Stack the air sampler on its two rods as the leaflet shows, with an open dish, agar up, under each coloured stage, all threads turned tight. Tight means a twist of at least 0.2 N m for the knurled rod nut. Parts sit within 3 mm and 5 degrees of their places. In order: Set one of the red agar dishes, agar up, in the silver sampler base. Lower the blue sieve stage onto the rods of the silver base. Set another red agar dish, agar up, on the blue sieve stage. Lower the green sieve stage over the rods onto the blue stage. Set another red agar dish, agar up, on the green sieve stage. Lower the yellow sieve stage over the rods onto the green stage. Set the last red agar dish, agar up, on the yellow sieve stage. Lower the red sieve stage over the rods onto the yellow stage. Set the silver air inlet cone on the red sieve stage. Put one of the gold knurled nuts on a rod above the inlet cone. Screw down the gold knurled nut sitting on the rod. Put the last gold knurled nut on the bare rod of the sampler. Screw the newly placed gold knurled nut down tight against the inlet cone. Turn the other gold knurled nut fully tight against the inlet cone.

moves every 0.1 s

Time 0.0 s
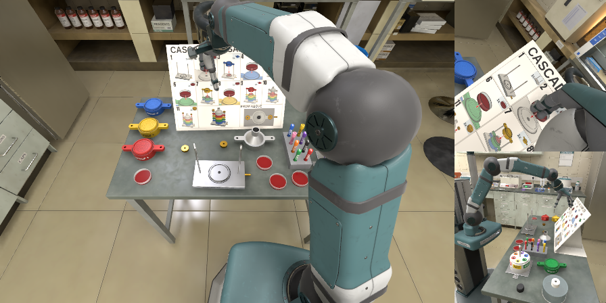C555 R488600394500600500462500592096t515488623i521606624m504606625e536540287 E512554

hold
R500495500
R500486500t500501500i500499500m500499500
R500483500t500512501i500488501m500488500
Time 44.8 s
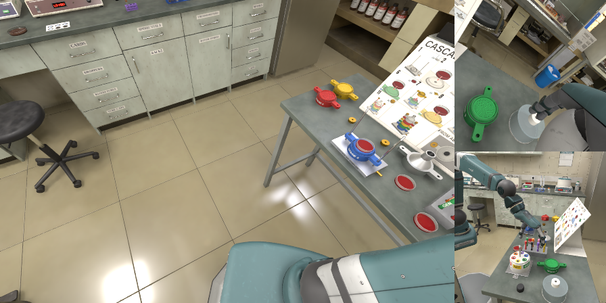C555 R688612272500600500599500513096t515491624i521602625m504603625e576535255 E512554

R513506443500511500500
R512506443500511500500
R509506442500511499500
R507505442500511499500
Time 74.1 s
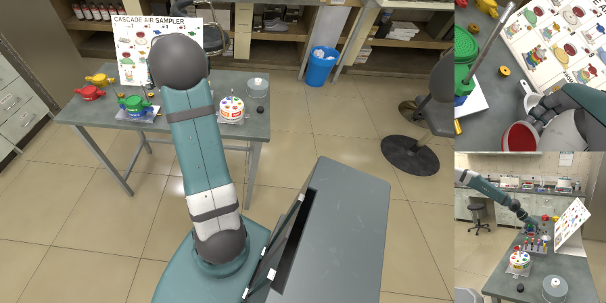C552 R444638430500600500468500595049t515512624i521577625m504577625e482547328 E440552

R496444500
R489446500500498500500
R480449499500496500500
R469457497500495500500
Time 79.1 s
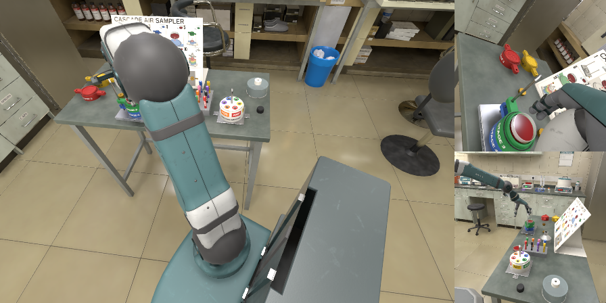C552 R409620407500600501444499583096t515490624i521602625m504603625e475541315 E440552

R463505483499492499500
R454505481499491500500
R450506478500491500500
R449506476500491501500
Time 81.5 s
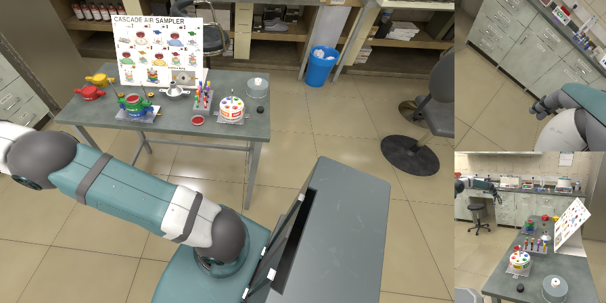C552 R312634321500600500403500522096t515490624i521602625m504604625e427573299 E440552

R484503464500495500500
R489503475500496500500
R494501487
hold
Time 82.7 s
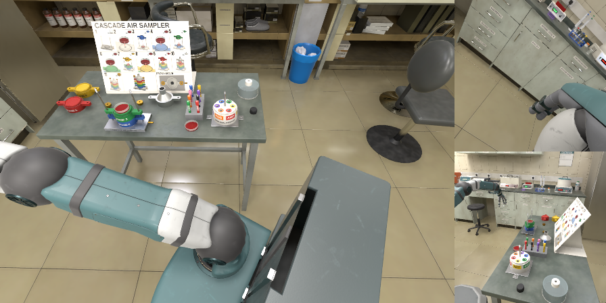C552 R307635311500600500401500516096t515490624i521602625m504604625e424577292 E440552

R500499501 B539498434
B542497427
B545497422
B547496419
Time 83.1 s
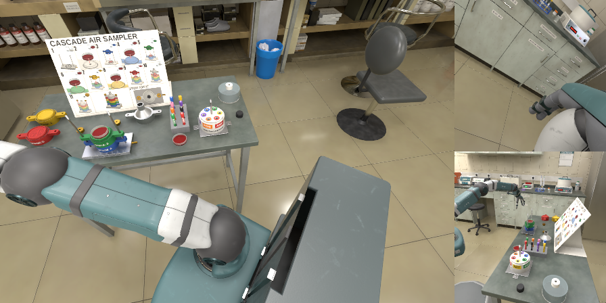C552 R307635311500600500401500516096t515490624i521602625m504604625e425577291 E440552

B547496419
B546496421
B544497426
B542497431
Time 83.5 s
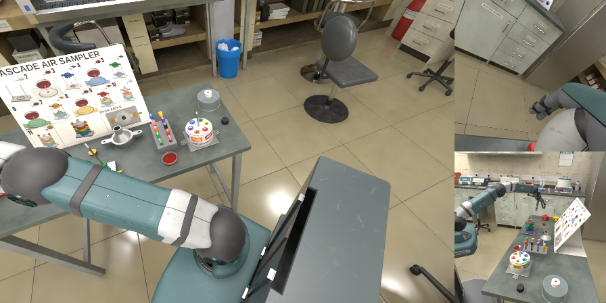C552 R307635311500600500401500516096t515490624i521602625m504604625e425577292 E440552

B537498438
B532498446
B526498456
R501499499 B519499467
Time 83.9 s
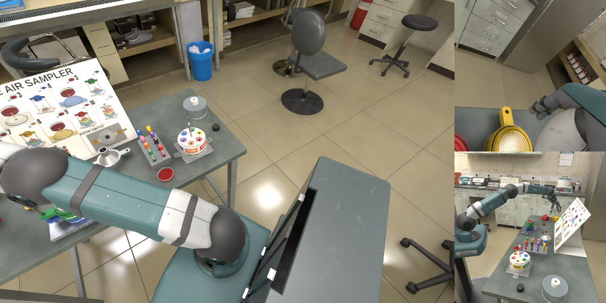C552 R307635311500600500401500517096t515490624i521602625m504604625e423577295 E440552

B511499481
R501499498
R500499499
hold
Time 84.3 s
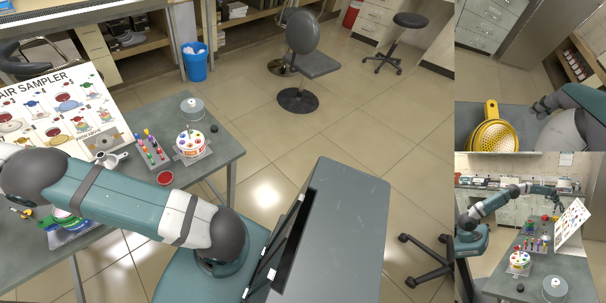C552 R307635310500600500401500516096t515490624i521602625m504604625e423577295 E440552

hold
B500500500
E509499
E533497
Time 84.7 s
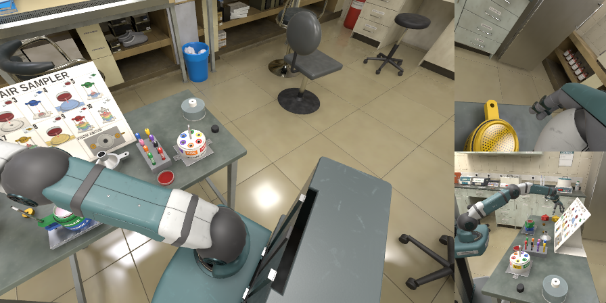C552 R308635313500600500402500518096t515490624i521602625m504604625e424577296 E441552

E567495
E601492
E625490
E635489
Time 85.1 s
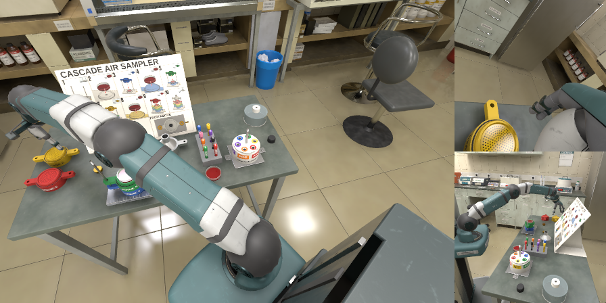C550 R357636383500600500417500555096t515490624i521602625m504604625e457578321 E464550

E627490
E604492
E568495
hold
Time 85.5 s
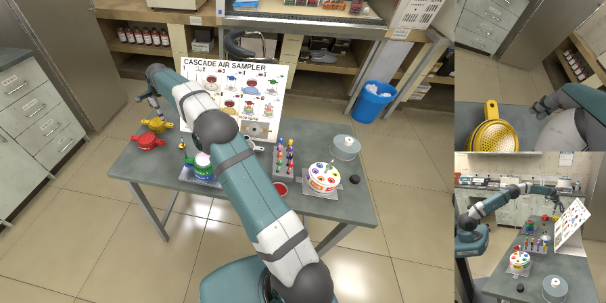C548 R432636428500600500447500585096t515490624i521602625m504604625e498579331 E488548

hold
hold
hold
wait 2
R494502498500499500500
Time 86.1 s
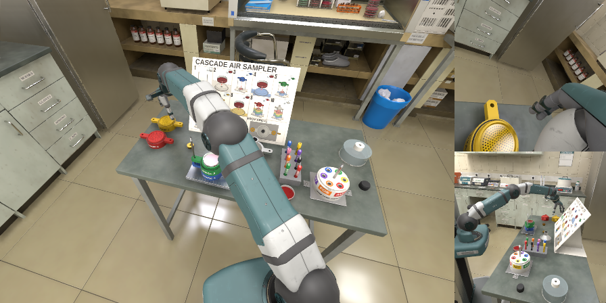C548 R438636430500600500449500586096t515490624i521602625m504604625e501579331 E490548

R489505496
R490509496500499500500
R494511497500499500500
R497507499
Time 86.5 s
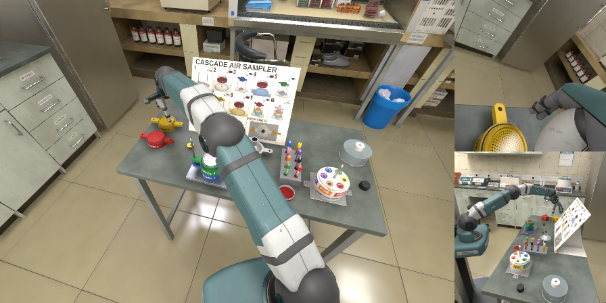C548 R434640429500600500448500585096t515490624i521602625m504604625e499580331 E490548

hold
R500500500
hold
hold
R500507500
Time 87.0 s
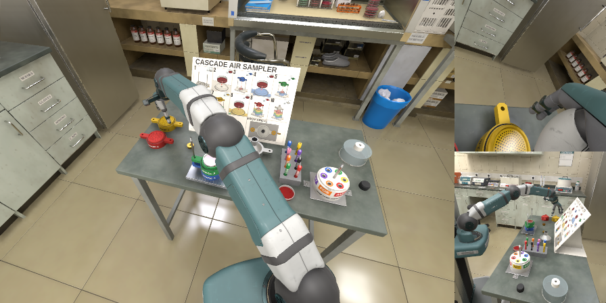C548 R434640429500600500447500585096t515490624i521602625m504604625e499581331 E490548

R500515500
R500520499
R500520500
R500519500
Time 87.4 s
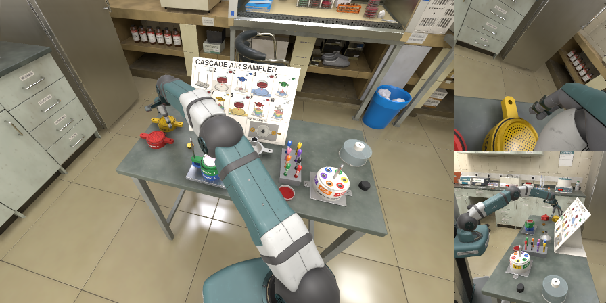C548 R434647428500600500447500585096t515490624i521602625m504604625e499582331 E490548

R500516500
hold
R501502500
hold
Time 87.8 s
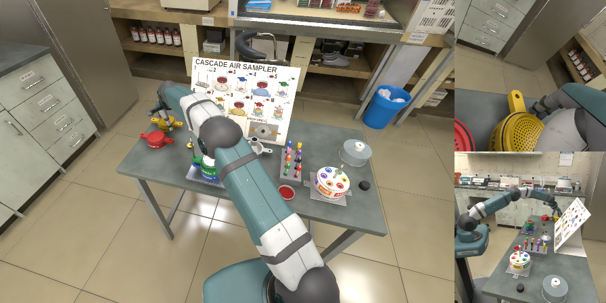C548 R434652428500600500447500585096t515490624i521602625m504604625e498583332 E490548

R500500500
Rt500507501i500497500m500495500
Ri500497500
Rm500495500
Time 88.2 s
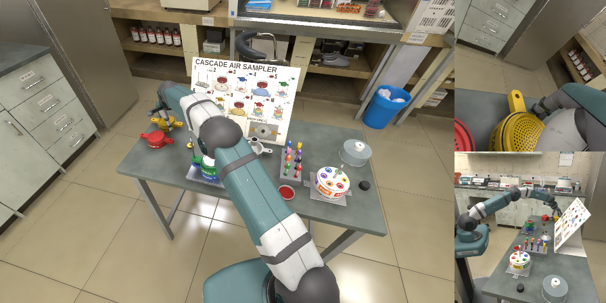C548 R434652428500600500447500585091t515494625i521599626m504601625e498583332 E490548

Rt500503500i500502499m500495500
Rt500503500i500508498m500495500
Rm500495500
Rt500503500m500495500
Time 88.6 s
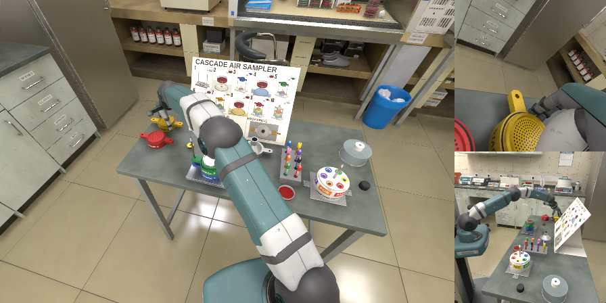C548 R434652428500600500447500585083t515500625i521601626m504594625e498583332 E490548

Rm500495500
Rt500498500m500495500
Rt500506501i500496502m500498500
Rt501524500i500485503m500493499
Rt502540496i499475504m500489499
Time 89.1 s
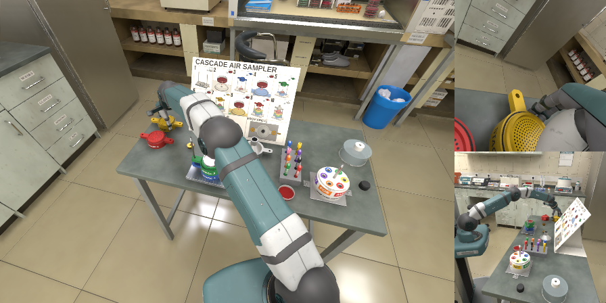C548 R434652428500600500447500585074t516505625i521595627m504593625e498583332 E490548

Rt502540494i499476502m500485498
Rt501538494i499478502m500481498
Rm501480498
hold
Rm501482498
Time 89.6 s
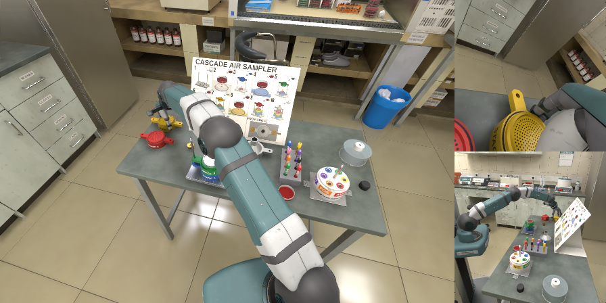C548 R434652428500600500447500585073t516505625i521593628m504592625e498583332 E490548

R501498500
R500488498
R500477495
R501468486500499500500
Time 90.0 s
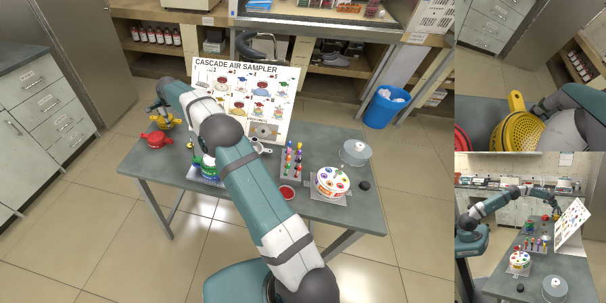C548 R434646427500600500447500585073t516505625i521593628m504592625e499581331 E490548

R503466476500498500500
R504470465500498500500
R505474458500497500500
R507477452500497500500
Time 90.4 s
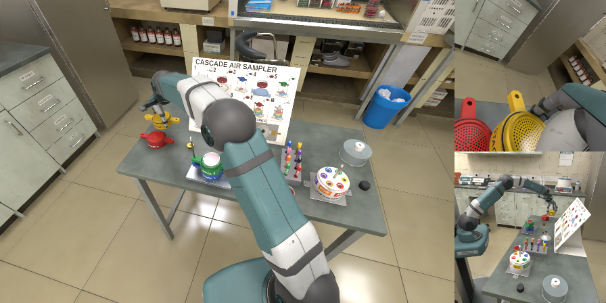C548 R436634412499600501444499583073t515505625i521593628m504592625e503564320 E490548

R509477449500496500500
R510476447499496500500
R511476447499496499500
R512476449499496500500
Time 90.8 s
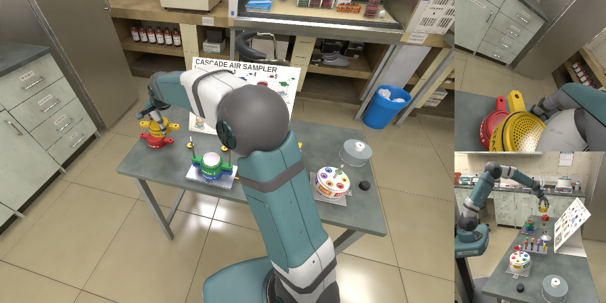C548 R440625391499600501440499580073t515505625i521593628m504592625e511548304 E490548

R513476448499496500500
R515476449499496500500
R516475449499496500500
R517475450499496500500
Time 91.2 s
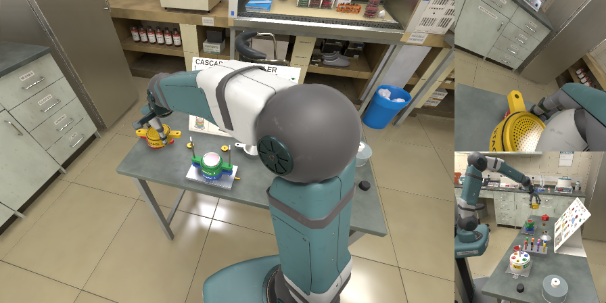C548 R447615370499600501436499577073t515505625i521593628m504592625e522538287 E490548

R518475451499496500500
R520475451499496499500t500539493i499480501
R521475452499496500500
R522475453499497500500
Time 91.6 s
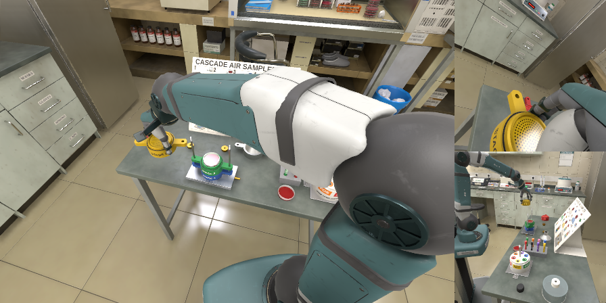C548 R455605350499600501432498573072t514505625i521592628m504592625e535533270 E490548

R521477457499497500500
R517482467499497499500
R511487477
R505492489t503539494
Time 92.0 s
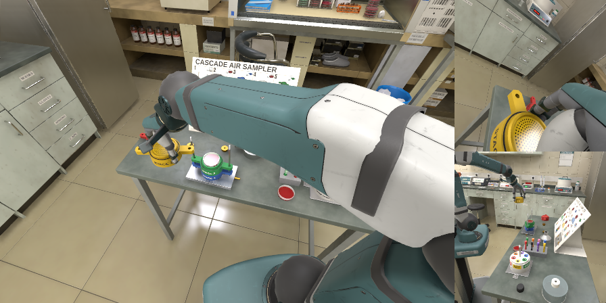C548 R462599337499600500429499571072t514505625i521592628m504592625e547534258 E490548

hold
R500499499500500500500
hold
hold
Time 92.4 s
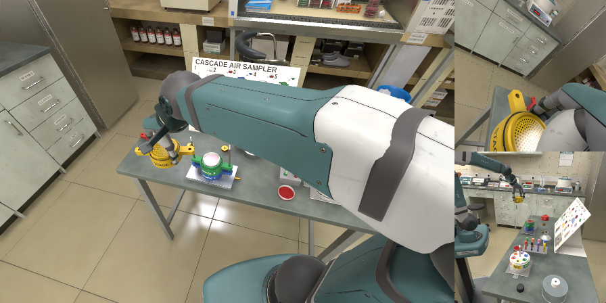C548 R462599337499600500429499571072t514505625i521592628m504592625e548534257 E490548

B500500499
B501500490
B504500473
R501499501 B507500453
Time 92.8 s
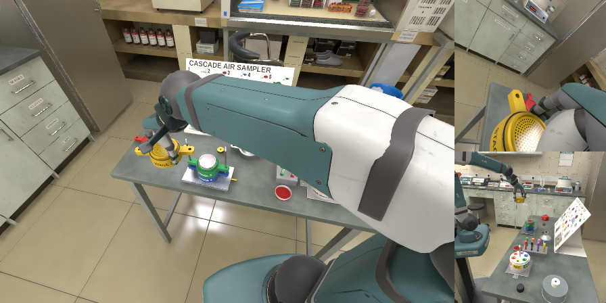C548 R462599337499600500429499571072t514505625i521592628m504592625e548534258 E490548

B509500441
B509499436
R500499500 B508500440
B506500451
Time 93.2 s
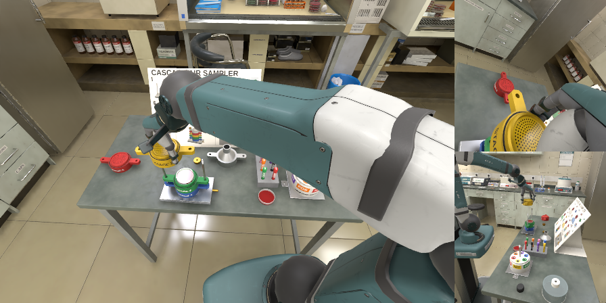C548 R462599337499600500430499571072t514505625i521592628m504592625e548534257 E490548

B504500469
hold
R500499499
hold
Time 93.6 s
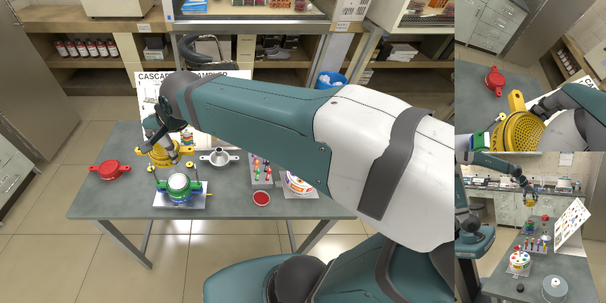C548 R462599337499600500429499571072t514505625i521592628m504592625e548534257 E490548

hold
hold
R501506501t504539494i498482501
R502513502500501500500
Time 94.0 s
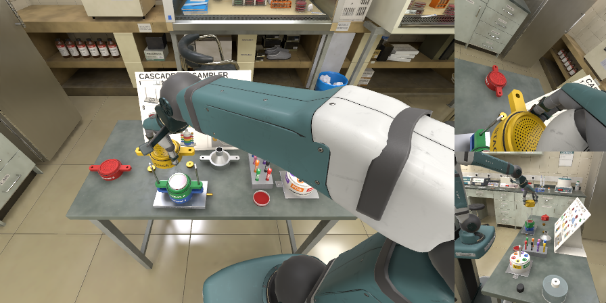C548 R462601337499600500430499571072t515505625i521592628m504592625e548534257 E490548

R503520503500502501500
R504522503500502501500
R503520502
R501514501
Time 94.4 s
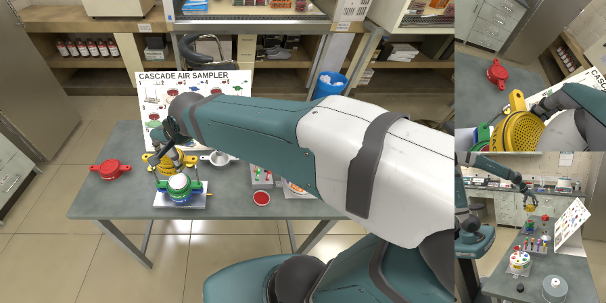C548 R463609338498600500431499572072t516505625i520593628m503592625e546534258 E490548

R501507501
Rt501539494m502482498
hold
hold
hold
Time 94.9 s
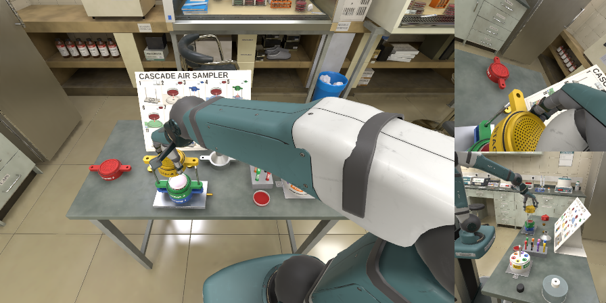C548 R463610338498600500431499573072t516505625i520592628m504592625e546534259 E490548

hold
R500500500
R500502500500499499500
R500505501501498498500t500540494
R500505501
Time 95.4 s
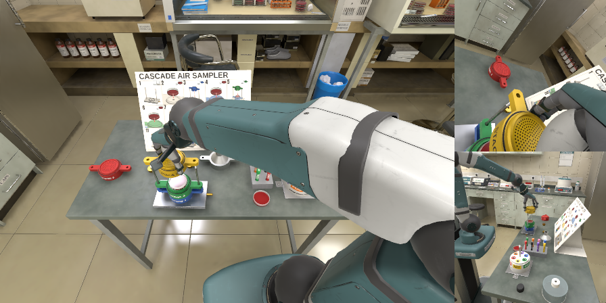C548 R463612339500600501430499571072t515505625i520593628m504592625e545533259 E490548

R501505500
R501505499500500500500
R500506500
R500506500
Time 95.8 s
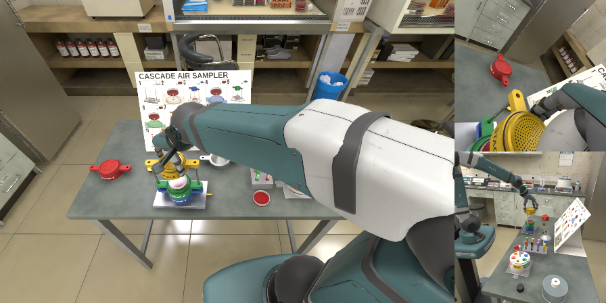C548 R463614339500600501430499571072t515505625i520592628m504592625e545533260 E490548

R500505500
hold
hold
hold
